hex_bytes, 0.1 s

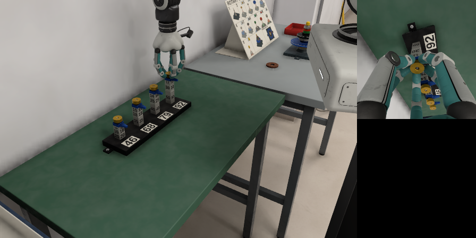R -41 460 1056, 0 100 0, -24 0 -97, 26, tips 0 -18 147, 18 -6 148, 14 18 147, -13 18 148, -19 -6 147. Base. Camera 599, -1 53 85, 100 2 0

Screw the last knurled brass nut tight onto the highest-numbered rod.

8008008007F97FF970F0180082D7D278F8237C57B27997C48537937BF85081C7C5800800800
